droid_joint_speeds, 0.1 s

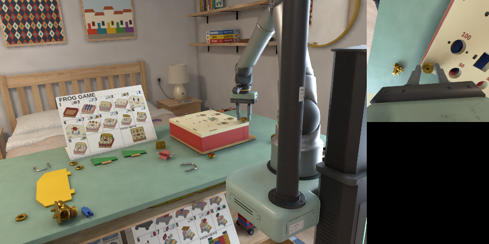R joints 37 26 21 112 -14 44 -132, 478 -159 120, 0 0 -100, 83 56 0, 36. Torso joints 503. Base. Camera -510 645 502, 86 -43 -29, -46 -88 -7

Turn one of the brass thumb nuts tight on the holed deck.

[0.01, 0.00, 0.02, 0.00, -0.01, 0.01, -0.11, 0.67, 0.000, 0.000, 0.000, 0.00]
